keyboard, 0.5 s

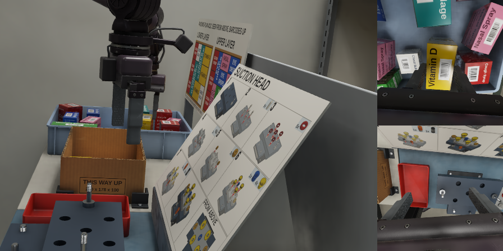R -88 189 798, 0 100 0, 33 0 -94, 110. L -107 296 1437, 0 100 1, 100 0 -2, 53. Base. Camera 409, 2 22 98, 100 -9 0

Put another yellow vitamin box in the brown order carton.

L> r36 x6
